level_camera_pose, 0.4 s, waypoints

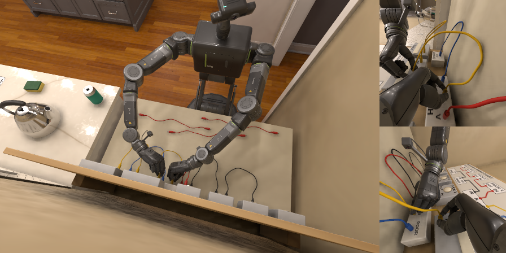R -180 874 149, 13 64 -75, 88 -42 -21, 0, tips 16 37 123, 16 57 125, 7 44 68, -9 40 59, -21 40 54. L -127 969 138, -33 69 -64, 94 23 -24, 0, tips 15 -37 123, 16 -57 125, 6 -44 69, -10 -40 61, -21 -40 54. Base. Camera 1013, -4 91 41, 100 4 0
R455719287513564425588458479000t500500500i500500500m500500500r500500500l500500500 L468742284467569436594523476000t500500500i500500500m500500500r500500500l500500500 B500500500

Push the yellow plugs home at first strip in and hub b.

R453719284512564424588458479000t506541476i508460474m500500495r499502497l500501498 L469742281468568435595523477000t506459476i509539475m500500496r500499497l500499497 B501500500
